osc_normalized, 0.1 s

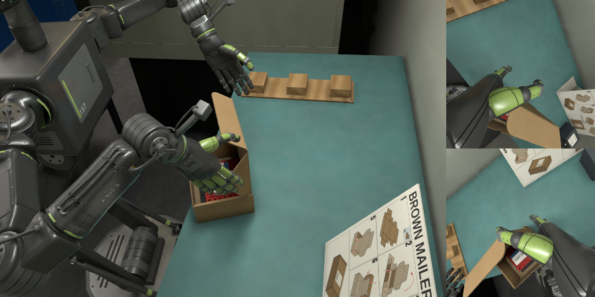R 459 -167 1130, 2 89 -45, 55 -39 -74, 75, tips 77 59 98, 27 144 97, 5 153 101, -18 145 97, -38 123 85. L 481 73 1138, 27 -89 -37, -40 -46 80, 72, tips 71 -61 99, 27 -144 97, 4 -153 102, -17 -145 97, -38 -124 85. Base. Camera 614 -738 1690, -16 70 -69, 99 12 -11

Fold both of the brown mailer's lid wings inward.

[-0.104, -0.042, -0.066, -0.097, -0.071, 0.156, -0.54, 0.000, 0.006, -0.003, 0.000, 0.000, 0.000, 0.000, 0.000, 0.000, 0.000, 0.000, 0.000, 0.000, 0.000, 0.000, 0.039, 0.023, -0.036, 0.003, -0.035, -0.001, -0.52, 0.000, 0.000, 0.000, 0.000, 0.000, 0.000, 0.000, 0.000, 0.000, 0.000, 0.000, 0.000, 0.000, 0.000, 0.000, 0.000, 0.000, 0.000]
